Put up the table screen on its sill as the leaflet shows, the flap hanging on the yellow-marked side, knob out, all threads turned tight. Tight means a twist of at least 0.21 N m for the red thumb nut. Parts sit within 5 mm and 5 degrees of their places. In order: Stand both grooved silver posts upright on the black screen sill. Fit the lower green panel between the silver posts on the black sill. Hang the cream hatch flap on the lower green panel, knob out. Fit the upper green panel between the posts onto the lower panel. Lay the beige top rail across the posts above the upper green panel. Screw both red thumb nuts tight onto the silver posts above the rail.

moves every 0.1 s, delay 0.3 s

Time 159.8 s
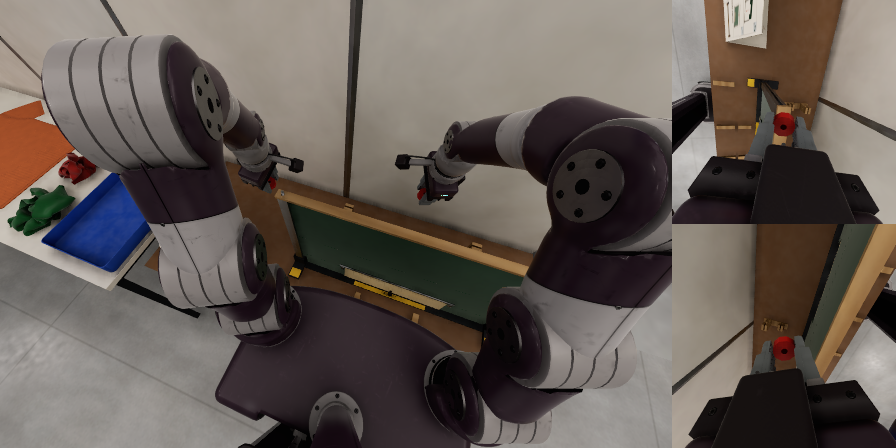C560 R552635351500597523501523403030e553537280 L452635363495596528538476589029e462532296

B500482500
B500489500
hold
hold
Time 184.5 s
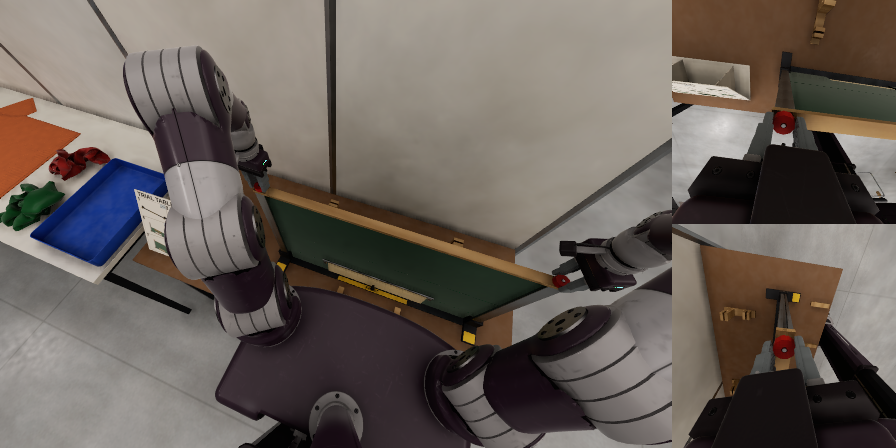C560 R629651299499600499475499403030e587545271 L440650371500600500582500443031e453546321

R499499499500555500500e502497502 L499499498500555500500e500501500
R499500499500555500500 L500499499500555500500
R499500499500555500500 L500500499500555500500
R499500498500555500500 L499499499500554500500
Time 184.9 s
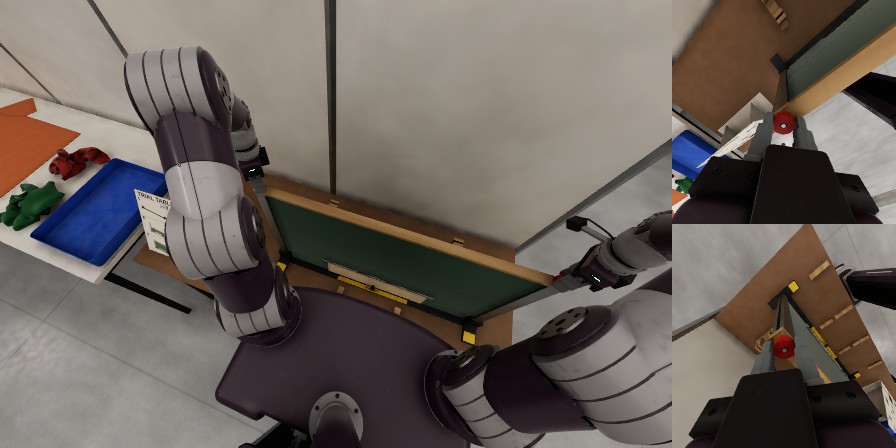C560 R629651299499600499412499453030e587545271 L441650371499600500514500401031e453546321

R499500499500554500500 L499499498500554500500
R499500499500551500500 L499499499500551500500
R499500499500532500500 L500499499500532500500
R499499499500512500500 L500499499500512500500
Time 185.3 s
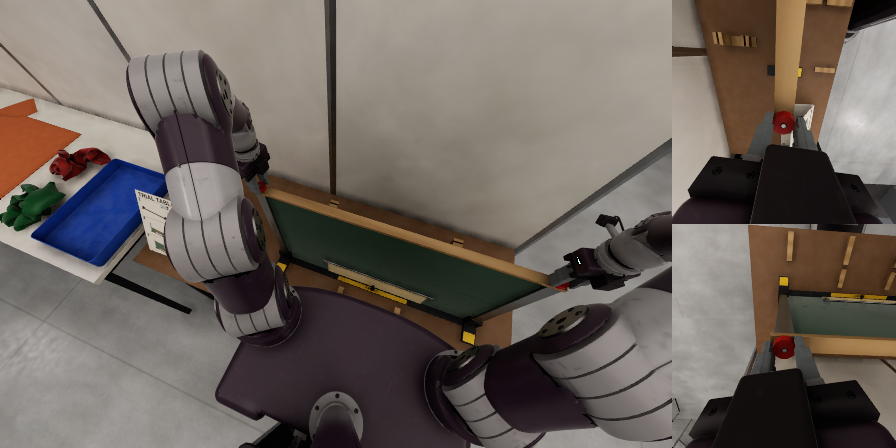C560 R629652299499600499405500532030e588546271 L441651372500600500437500422031e453547321

hold
hold
R500499498
hold
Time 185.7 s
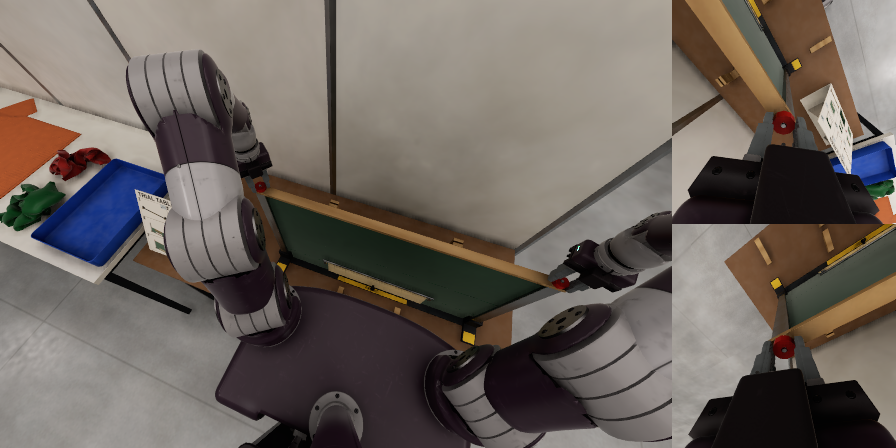C560 R629652299499600499425500566030e588546271 L441651372500600501412500452031e453547321

L499500499
hold
hold
R499499499500500500515 L499500499500500500514
hold
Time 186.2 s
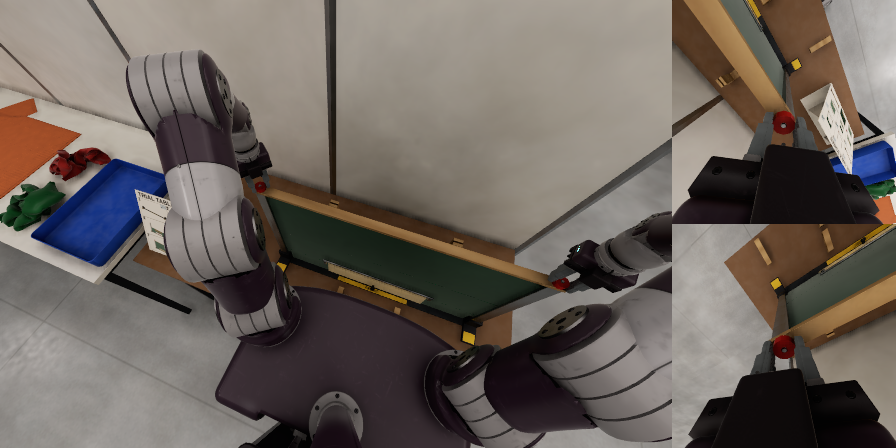C560 R629652299499600499425500566030e588546271 L441651372500600500412500452031e453547321

hold
hold
R500500499500496500500 L500499498500496500500
R500500499500477500500 L500499498500477500500
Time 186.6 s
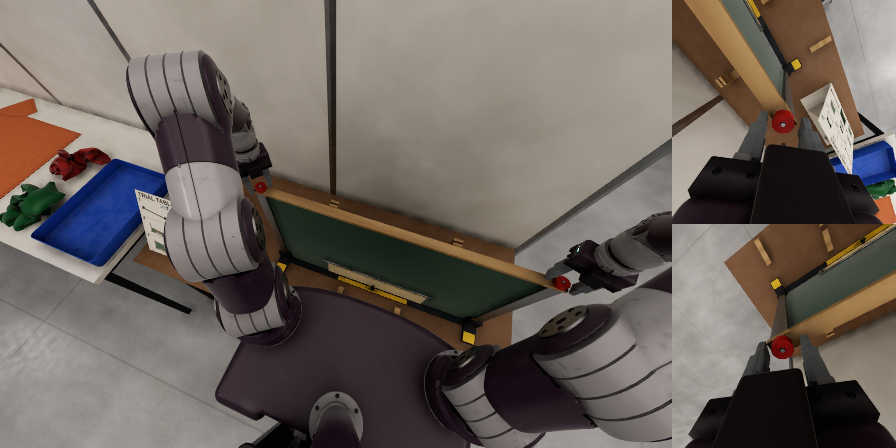C560 R629652299499600499425500566045e588545271 L441651372500600500412500452045e453547321

R500499499500457500500 L500499499500457500500
R499499499500447500500 L500500499500447500500
R499499499500445500500 L499500499500445500500
R499499499500445500500 L499499499500445500500
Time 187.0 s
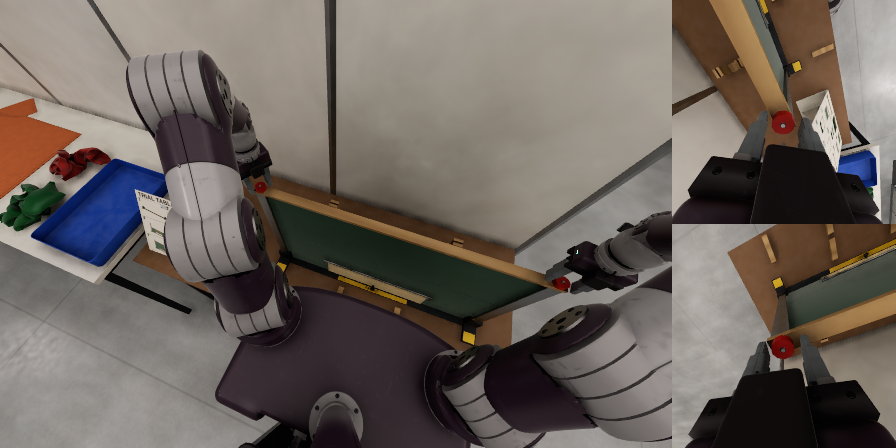C560 R629652299499600499407500538045e588546271 L441651372500600500432500426045e453547321

R500499499500445500500 L499499499500445500500
R500499499500445501500 L500499499500445500500
R500499498500445501500 L500499498500445500500
R500499498500445500500 L500499499500446500500
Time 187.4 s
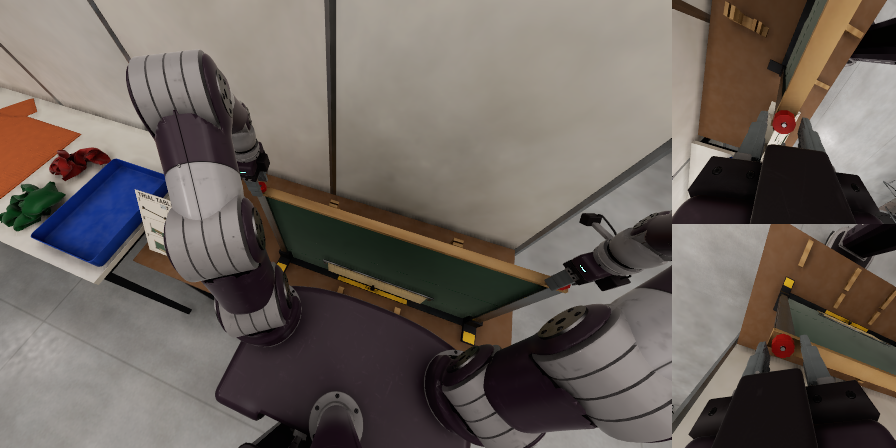C560 R629652299500600499409499458045e587546271 L441651372500600500508500400045e453547321

R500499499500446500500 L500499499500446500500
R499499499500446500500 L499500499500445500500
R499500499500445500500 L499500499500445500500
R499500499500445500500 L499499499500445500500
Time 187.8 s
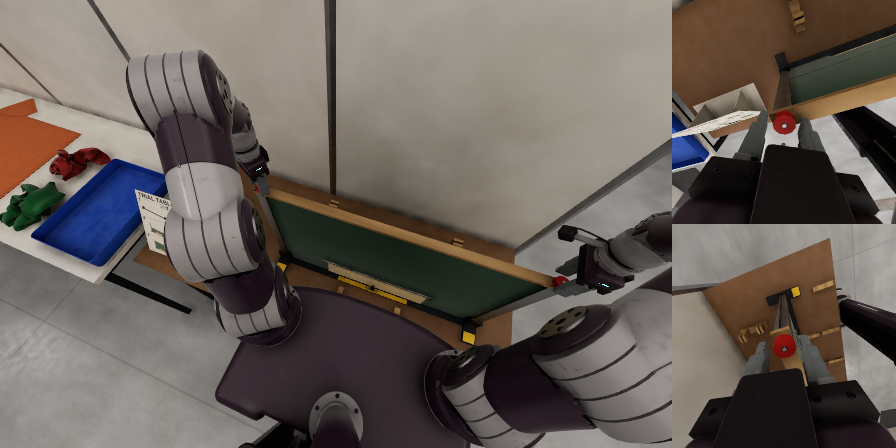C560 R629652299500600499469499405045e587546271 L441651372499600500578501438045e453547321

R500499499500445500500 L500499499500445500500
R500499499500445500500 L500499499500445500500
R499499499500445500500 L500499498500445499500
R499500499499446500500 L500499498500446499500
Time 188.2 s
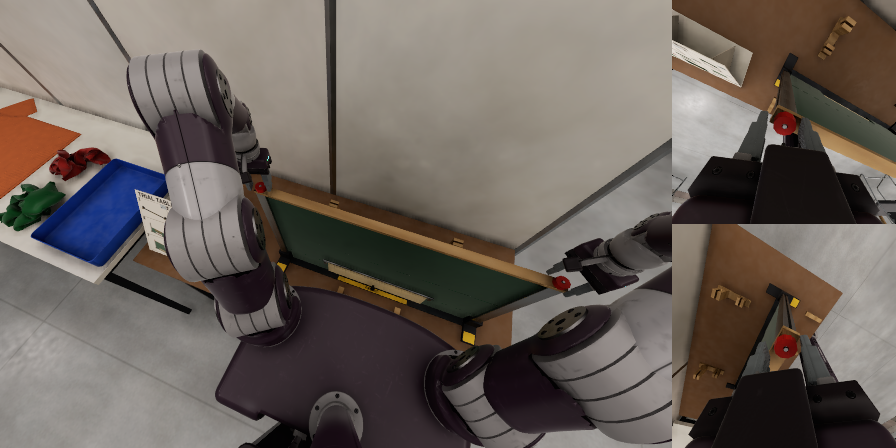C560 R629652299500600499549499413045e587546271 L441651372499600500599501516045e454547321

R499500498499446500500 L499499499500446500500
R499499499500445500500 L499499499500445500500
R500499499500445500500 L500500499500445500500
R500499499500445500500 L500500499500445500500
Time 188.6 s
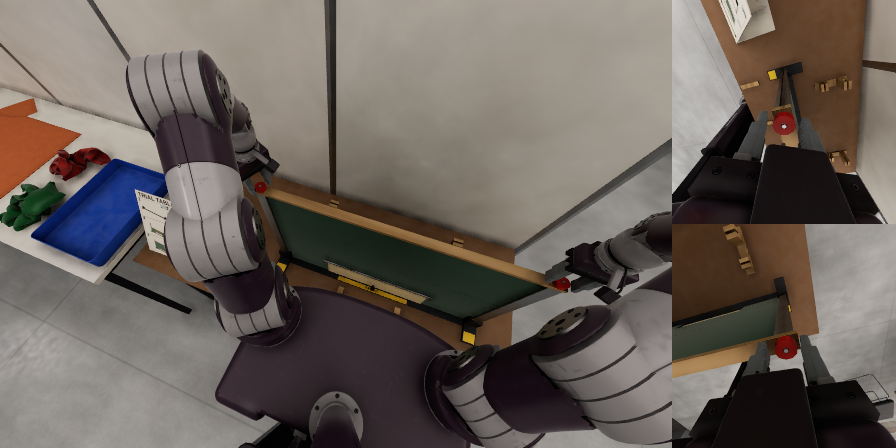C560 R629652299500600499597500476045e587546271 L441651372500600500556500583045e453547321

R500499498500445500500 L500499499500446500500
R500499499500446500500 L499499499500446500500
R499500499500446500500 L499499499500445500500
R499500499500445500500 L500499499500445501500
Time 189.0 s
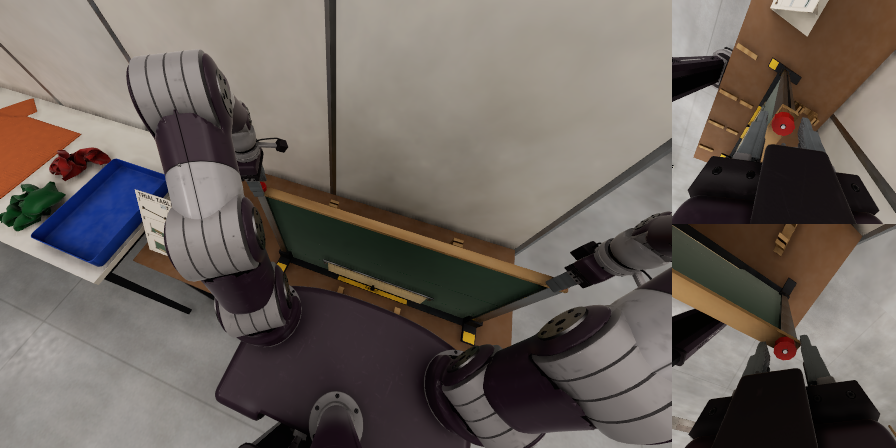C560 R629652299499600499583501556045e587546271 L441651372500600500477500597045e453547321

R500499499500445500500 L500499499500445501500
R500499499500445500500 L500499499500445500500
R500499499500449500500 L499499499501449500500
R499499499500468500500 L499500499500468500500
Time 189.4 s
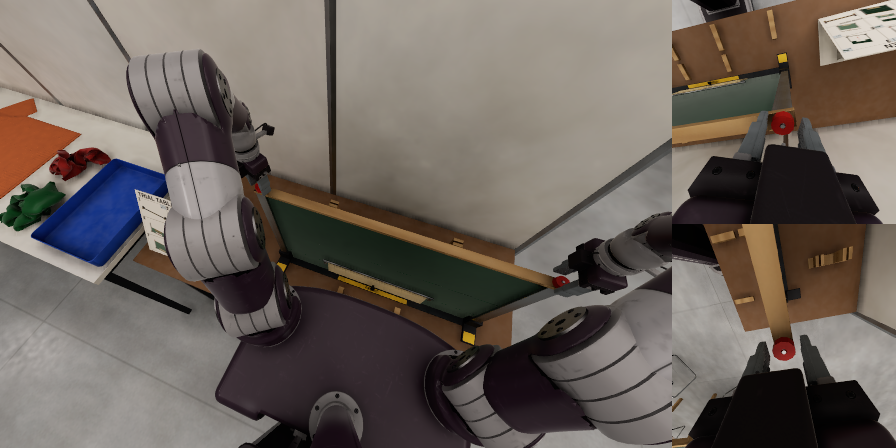C560 R629652299499600499516501599045e588546271 L441651372500600500413500549045e453547321

L499500499500489500500
L500499499
R500499499
hold
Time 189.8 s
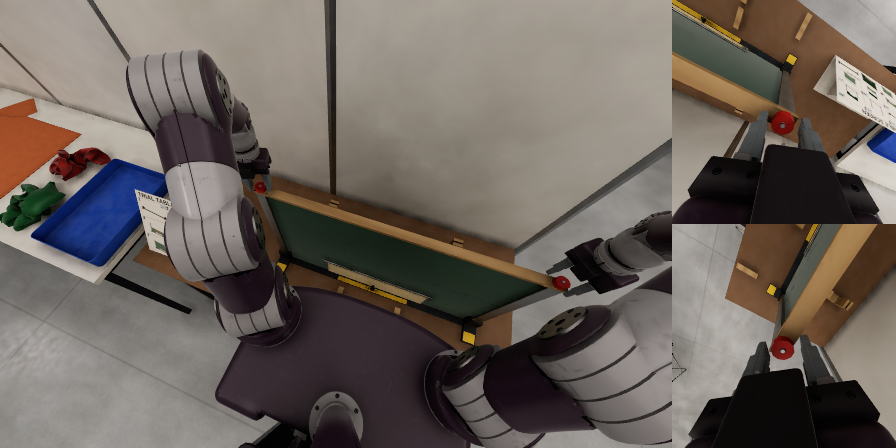C560 R629652299499600498467501594045e587546271 L441651372500600500400500502045e453547321

hold
R500499499501500500460 L499499499500500500460
R499499499500500500460 L499499499500500500460
R499499498500500500462 L499499499500500500463
hold
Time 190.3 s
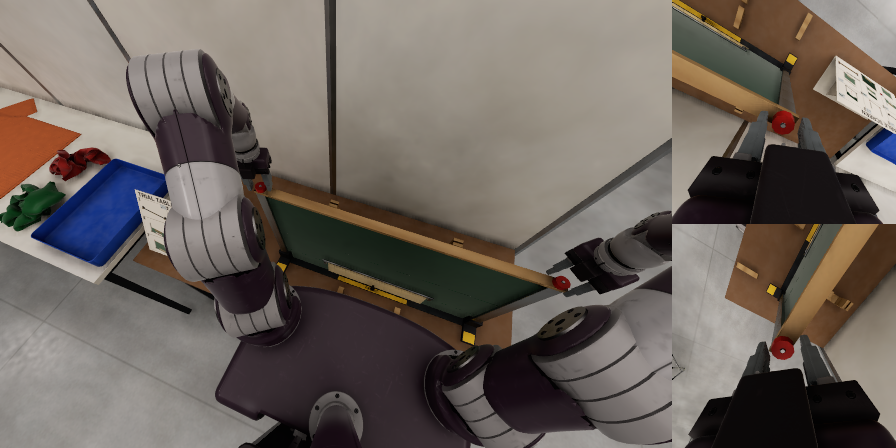C560 R629652299499600499468501595045e587546271 L441651372500600500400500503045e453547321

R500499499500512500500 L500500499500512500500
R500499499500534500500 L500500498500534500500
R500499499500549499500 L499500498500550500500
R499500499500554499500 L499500499500554500500
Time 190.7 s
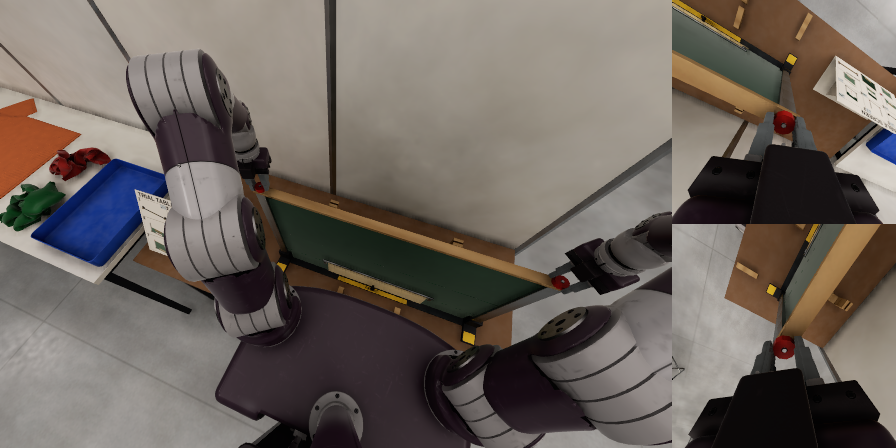C560 R629652299499600499470501595029e588546271 L441651372500600500400500505029e453547321

R499500499500555500500 L499500499500554500500
R499500499500555500500 L499500499500555500500
R499500499500555500500 L499500499500555500500
R499500499500555500500 L499500499500555500500
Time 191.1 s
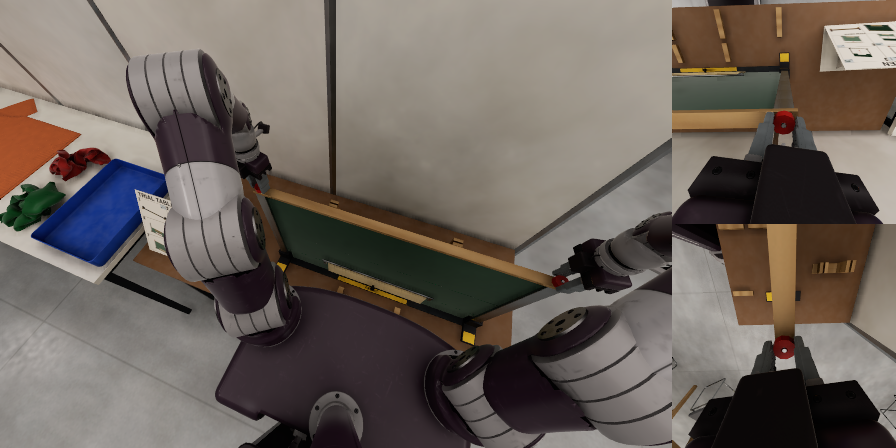C560 R629652299499600499540501592029e587546271 L441651372500600500428500569029e453547321

R499500499500555500500 L499500499500555500500
R499500499500555500500 L499500499500555500500
R499500499500554500500 L499500499500555500500
R500500499500554500500 L499500499500555500500
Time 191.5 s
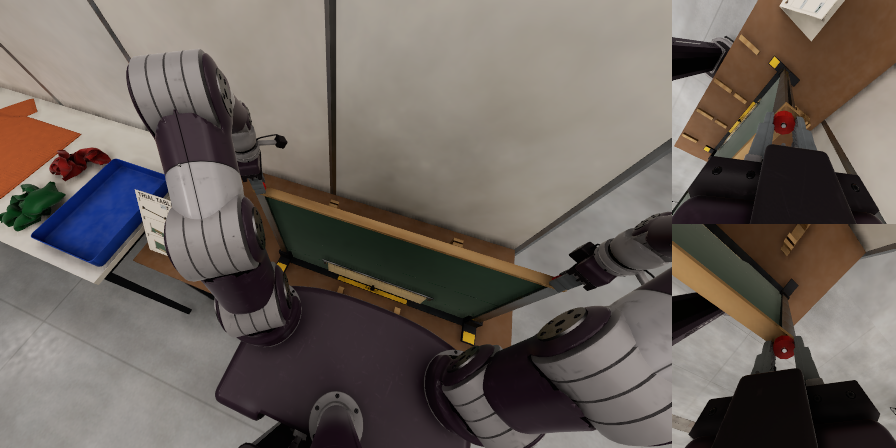C560 R629652299499600499594501533029e587546271 L441651372500600500502500600029e453547321

R500500499500555500500 L500500499500554500500
R499500499500555500500 L500500499500554500500
R499500499500555500500 L499500499500555500500
R499500499500555500500 L499500499500555500500
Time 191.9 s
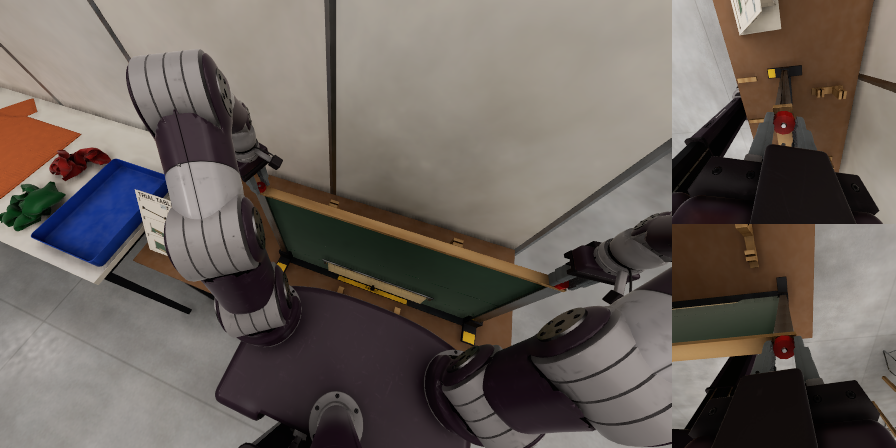C560 R629652299500600499589500453029e587546271 L441651372500600500575500566029e453547321

R499500499500555500500 L499500499500555500500
R499500499500555500500 L500500499500555500500
R499500499500555500500 L500500499500555500500
R499500499500555500500 L499500498500555500500
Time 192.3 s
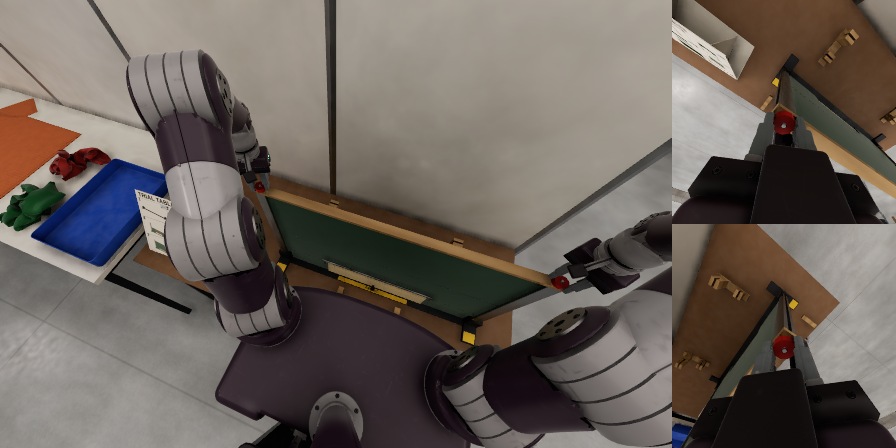C560 R629652299500600499526499403029e587546271 L441651372500600500600500491029e453547321

R500500499501554500500 L499500498500555500500
R500500499501554500500 L499500499500554500500
R499500499500555500500 L500500499500554500500
R499500499500555500500 L500500499500555500500
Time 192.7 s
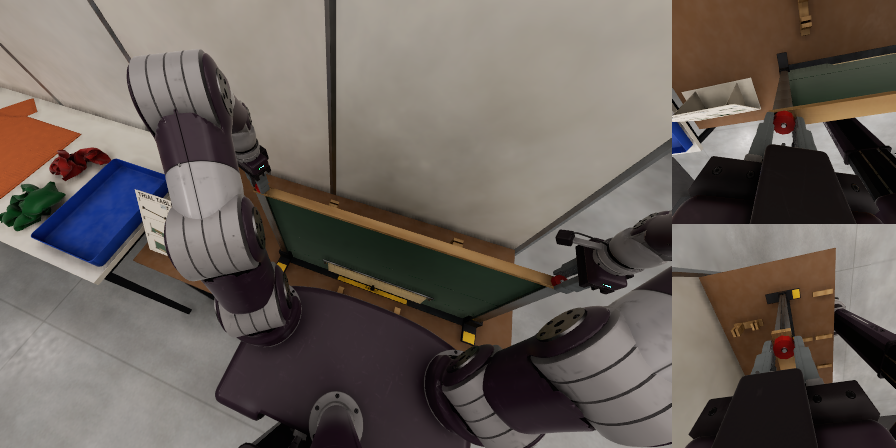C560 R629652299500600498446498416029e587546271 L441651372500600500561500420029e453547321

R500500499500555500500 L500500499500555500500
R500500499500555500500 L499500499500555500500
R499500499500555500500 L499500499500555500500
R499500499500555500500 L499500499500555500500
